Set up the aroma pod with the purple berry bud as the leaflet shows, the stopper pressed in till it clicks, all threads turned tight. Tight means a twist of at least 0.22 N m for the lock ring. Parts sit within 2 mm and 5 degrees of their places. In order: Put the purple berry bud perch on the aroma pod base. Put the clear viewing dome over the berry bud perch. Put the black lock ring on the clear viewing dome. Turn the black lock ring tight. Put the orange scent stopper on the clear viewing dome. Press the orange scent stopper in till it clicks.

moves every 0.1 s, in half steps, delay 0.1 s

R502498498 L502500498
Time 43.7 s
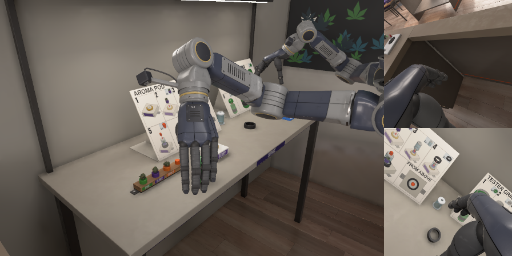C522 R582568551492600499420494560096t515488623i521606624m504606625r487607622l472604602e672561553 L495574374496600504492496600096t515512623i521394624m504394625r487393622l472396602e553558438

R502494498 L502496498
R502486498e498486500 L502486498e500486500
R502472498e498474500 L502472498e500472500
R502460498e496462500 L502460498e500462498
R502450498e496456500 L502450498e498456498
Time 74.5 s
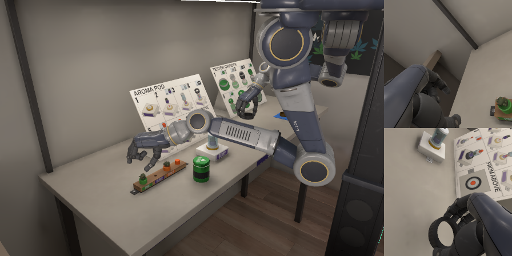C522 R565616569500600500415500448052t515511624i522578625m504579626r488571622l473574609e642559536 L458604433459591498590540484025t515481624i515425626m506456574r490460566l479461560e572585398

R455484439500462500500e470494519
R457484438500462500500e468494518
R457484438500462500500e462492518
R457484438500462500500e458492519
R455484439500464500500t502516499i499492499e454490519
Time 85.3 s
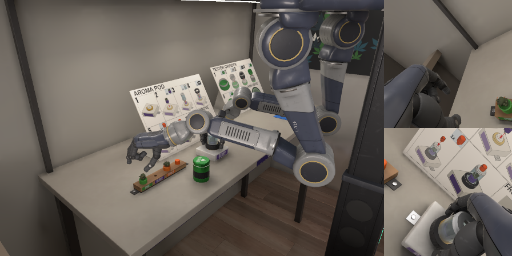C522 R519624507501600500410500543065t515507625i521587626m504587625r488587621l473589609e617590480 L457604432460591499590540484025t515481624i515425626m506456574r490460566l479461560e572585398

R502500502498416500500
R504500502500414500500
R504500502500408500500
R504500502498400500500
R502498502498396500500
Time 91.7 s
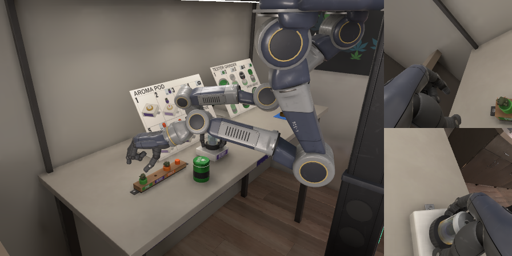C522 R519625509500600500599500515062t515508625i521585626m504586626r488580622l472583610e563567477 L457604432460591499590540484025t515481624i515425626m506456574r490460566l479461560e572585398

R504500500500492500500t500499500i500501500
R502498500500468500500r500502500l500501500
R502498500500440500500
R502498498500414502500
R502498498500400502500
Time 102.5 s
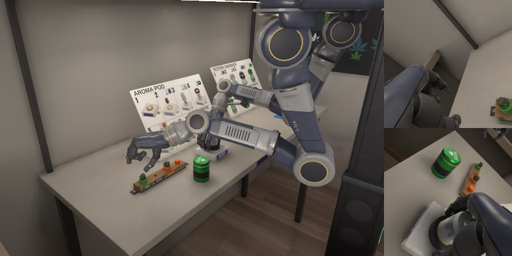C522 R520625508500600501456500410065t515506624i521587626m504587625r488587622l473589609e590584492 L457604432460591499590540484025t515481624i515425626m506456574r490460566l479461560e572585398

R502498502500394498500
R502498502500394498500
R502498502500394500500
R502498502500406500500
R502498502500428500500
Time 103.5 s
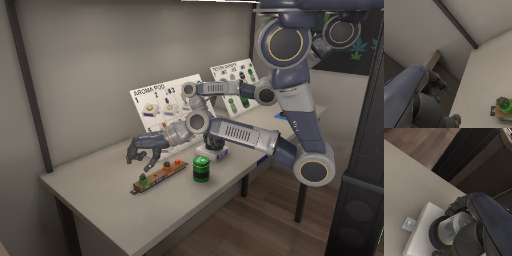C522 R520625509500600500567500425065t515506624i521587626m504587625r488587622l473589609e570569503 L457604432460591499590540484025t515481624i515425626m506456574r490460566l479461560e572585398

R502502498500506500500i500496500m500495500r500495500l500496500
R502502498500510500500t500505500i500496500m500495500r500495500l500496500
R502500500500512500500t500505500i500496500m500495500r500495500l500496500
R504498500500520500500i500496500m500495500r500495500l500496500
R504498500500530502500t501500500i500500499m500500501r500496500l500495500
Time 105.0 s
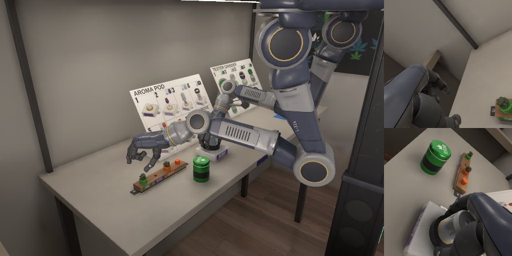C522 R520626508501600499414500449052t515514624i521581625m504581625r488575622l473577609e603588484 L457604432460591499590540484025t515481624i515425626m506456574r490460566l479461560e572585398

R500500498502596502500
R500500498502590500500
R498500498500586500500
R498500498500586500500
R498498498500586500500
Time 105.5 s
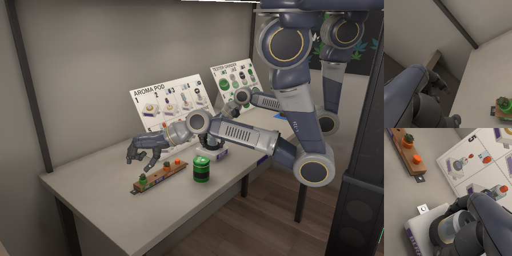C522 R519626508501600499405501531052t516514624i521581625m504581625r488575622l473577609e617590480 L457604432460591499590540484025t515481624i515425626m506456574r490460566l479461560e572585398

R498500498502586500500
R498500500502590500500
R498500500500596500500
R500500502500600500500
R500500502500602500500
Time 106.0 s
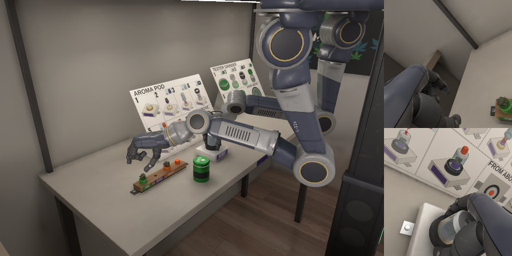C522 R519626508500600500462500593052t515513624i521581625m504580625r488575622l473577609e607589480 L457604432460591499590540484025t515481624i515425626m506456574r490460566l479461560e572585398

R500500502500602498500e405478479
R500498504500602498500
R502498502500602498500
R502498502498604500500
R504498502498604500500
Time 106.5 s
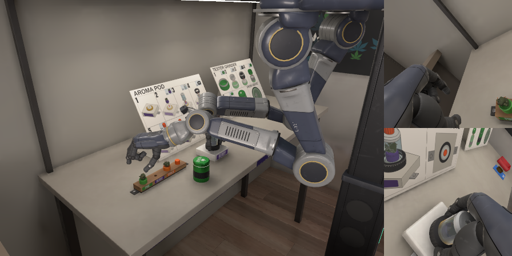C522 R518626509499600500554500584052t514513624i521580625m504580625r488575622l473577609e582581475 L457604432460591499590540484025t515481624i515425626m506456574r490460566l479461560e572585398

R504500502498602498500
R504498502498598498500
R506498499498582500500
R506498497498562500500t508520497i499492499r500497499
R506498495498534500500
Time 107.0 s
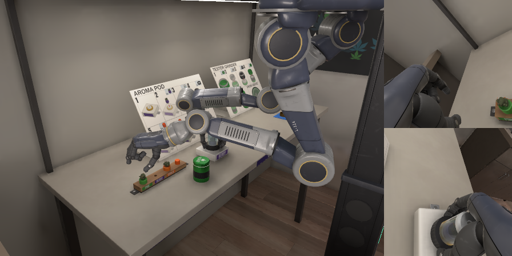C522 R519626509500600501598500520051t509514624i522579625m505582625r488575622l473577609e564568477 L457604433460591499590540484025t515481624i515425626m506456574r490460566l479461560e572585398

Rt512520498m499491498
R504498496500504500500t513520498r500499500
hold
Rt514520497i497491499
Rt510515499i498493500m500494499 Lt500499500i500501500
Rt503505500i499497500m500498500
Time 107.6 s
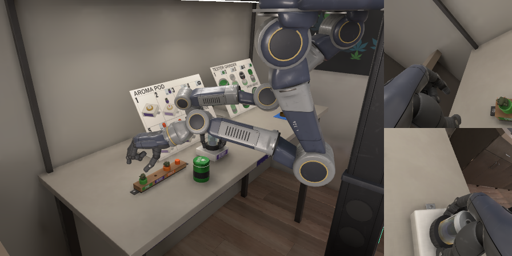C522 R519626509500600500599500516052t511514624i523580625m504581625r487574621l473577609e563567478 L457604432460591499590540484025t515481624i515426626m506456574r490460566l479461560e572585398

Rt499499500i500501500m500501500r500501500l500501500
Rt499498500i500502500m500502500r500503500l500503500
Rt500497500i500503500m500503500r500504500l500504500
Rt500496500i500504500m500504500r500505500l500505500
Rt502491500i499509500m500509500r500515500l500510499
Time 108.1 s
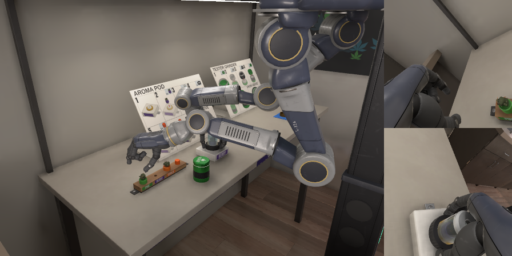C522 R519626509500600500599500515059t510510624i524584626m504585625r487578621l473581609e563567478 L457604432460591499590540484024t515480624i515426626m506456574r490460566l479461560e572585398

Rt503492500i498507500m500506500l500509499
Rt504495500
Rt503499500
R502494500
R502474502e488484469
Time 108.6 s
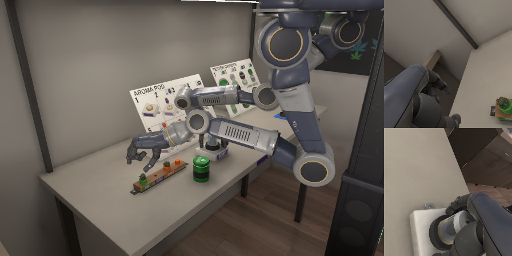C522 R519625509500600500599500515073t514503624i522591626m504591625r487591621l472590608e563567478 L457604432460591499590540484024t515480624i515426626m506456574r490460566l479461560e572585398

R500450502500500502500l500501500e475466438
R502428498e468448429
R506416497l500502499e466438433
R513414505502494498500e473440441
R522422514504488498500e488456449
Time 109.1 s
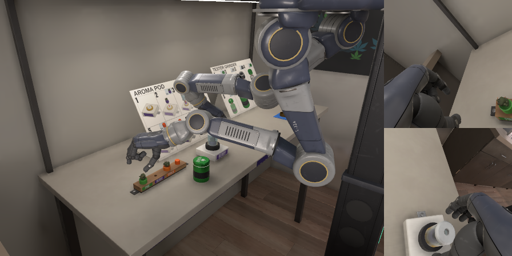C522 R519607509499600500599501516073t515503624i522591626m504591625r487591621l472592608e556554460 L457604432460592499590540484024t515480624i515426626m506456574r490460566l479461560e572585398

R537450524508478499500l500499501e511490454
R550480535512468499500e536526462
R557496540512464499500l500499500e549548470
R555496540512464501500l500501500 L506500503498500500500
R555498538512464501500 L512502519494504499500
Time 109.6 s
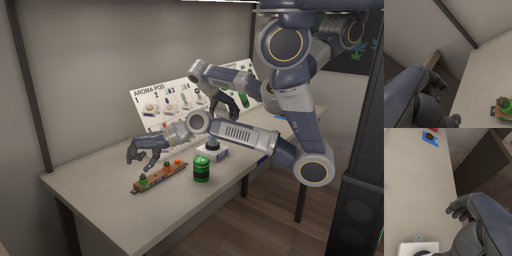C522 R532600519498600508590498543073t515503624i522591626m504591625r487591621l472592608e566561451 L458604432460592498590539484024t515480624i515426626m506456574r490460566l479461560e572585398

R555498538512464501500l501500500 L520504536489510495500
R555498540512464499500l501500500 L533508557485516494500
R555498540512466499500 L543512574481520492500
R557498540512466501500 L547514581477522491500
R557498538512464501500l499500500e586548514 L548514583477522489500
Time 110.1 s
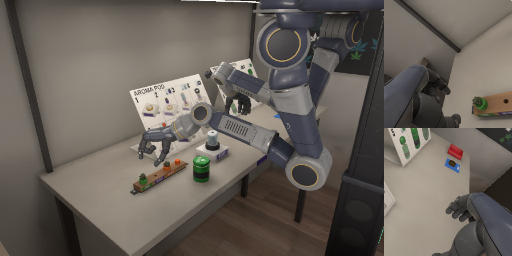C522 R546600530493598518571492570073t515503624i522591626m504591625r487591621l473593608e586576451 L466607448465593489589529464024t515480624i515426626m506456574r490460566l479461560e566587396

R557498538512464501500 L548512583477524489500
R552498536510468501500 L545512577477522491500
R537498528508476499500 L533510557483516492500
R522498516506486499500 L520506534491510495500
R517500508504492500500 L514504521496506496500
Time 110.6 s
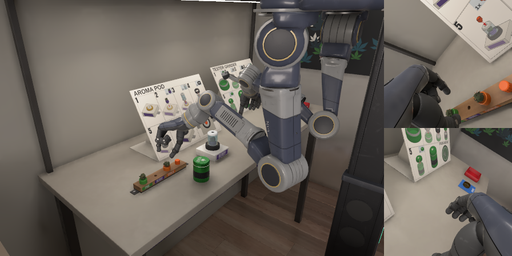C522 R556599539488596524550485585073t515503624i522591626m504591625r487591621l472593608e607586460 L476610466469593478583515446024t515480624i515426626m506456574r490460566l479461560e552589398

R517500506502492500500 L512502519496506496500
R515496508502492502500 L512502521496506496500
R506490513505492506500e554516582 L514504521494506497500
R508494513504490504500e579512648 L514502521494506497500
R526504515504488498500e598490672 L517506528492508497500
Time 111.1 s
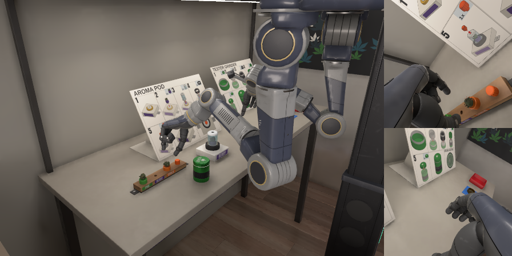C522 R558598542483595526543483589073t515503624i522591626m504591625r487591621l472593608e622589480 L479611471471592475580509441024t515480624i515426626m506456574r490460566l479461560e546590400

R540504520504482496500e608464651 L525512543489512495500
R547502525506476497500e607450607 L530516551487514493500
R540500520506478499500e590452562 L522524536489510495500
R530500513504484500500e564462535 L510530515496506496500
R515500504502490498500 L504522502500502498500
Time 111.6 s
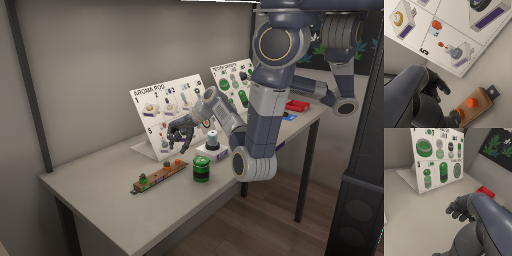C522 R568599548480594528526478594073t515503624i522591626m504591625r487591621l472593608e647578507 L484617481472591469575500433024t515480624i515426626m506456574r490460566l479461560e537589405

L502508498500500500500
L500500498
hold
L500500498t500497500i500504500
L500510496
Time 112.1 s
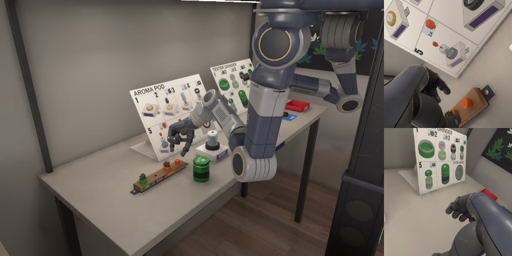C522 R568599548480594528524477594073t515503624i522591626m504591625r487591621l472593608e648577508 L484618481472591469574500433022t515479624i515427626m506456574r490460566l479461560e537589405

R504498498 L498524496t501493499i501508499m500500498r500500498l500499498
L498532496t501500500i500502500m499500500r499500500l500499500
L500534498t500495499i500506499m500500499l500500499
L502528498t499501500i499498500m500500501r500500501l500501501
L502518498
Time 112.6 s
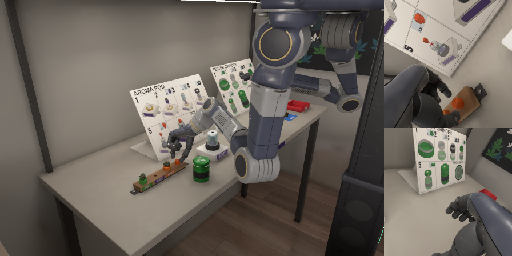C522 R569599548480594528525477594073t515503624i522591626m504591625r487591621l472593608e648577508 L484626481472591469575500433014t515474624i515434625m506456573r490460566l479461559e539589404

L502510498t500502501
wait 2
L500498498
Lt500496500i500503500
Lt500494500i500504500
Li500504500
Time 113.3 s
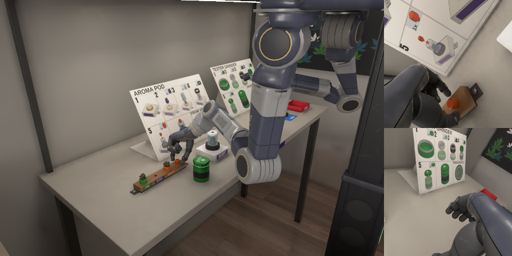C522 R569599548480594528525477594073t515503624i522591626m504591625r487591621l472593608e648577508 L484628481472591469575500433014t515474624i515432625m506456574r490460566l479461559e539589404

Lt500495500i500504500
Lt500496500i500504500
Lt500496500i500505500
Lt500501500i501505500
Lt500495499i500504499
